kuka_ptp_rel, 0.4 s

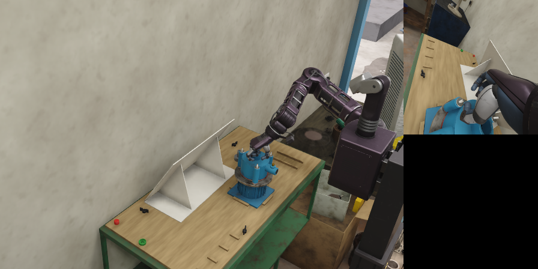R joints 109 16 -101 122 68 -57 67, 386 115 231, 0 0 -100, 64 76 0, 16, tips 13 19 91, 14 59 91, 6 36 62, -8 34 56, -18 33 50. Torso joints 742. Base. Camera -232 1379 1238, 48 -69 -54, -80 -60 5

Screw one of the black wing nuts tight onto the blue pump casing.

GRIP(43.0)
SET_thumb({thumb_x 0.9, thumb_y -20.7, thumb_z 13.3})
SET_index({index_x -2.0, index_y 22.6, index_z 13.3})
